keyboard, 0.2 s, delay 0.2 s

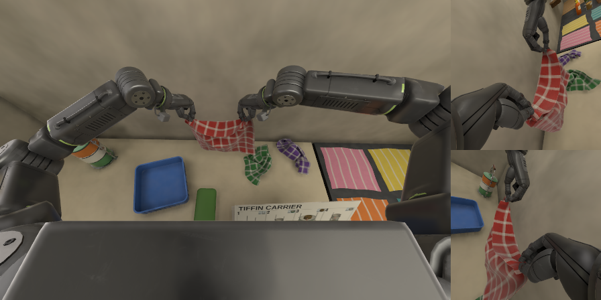R 71 408 360, 0 100 -1, -71 1 70, 0, tips 14 38 102, 19 47 104, 6 46 103, -8 36 47, -18 35 43. L -133 408 361, 0 100 0, -71 0 -71, 0, tips 15 -46 99, 20 -45 104, 4 -45 103, -9 -36 47, -18 -35 43. Base. Head 0 60. Camera 1583, 0 87 50, 100 0 0

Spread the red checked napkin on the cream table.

R> a2 s1 L> a2 s1 B -11 17 5.7
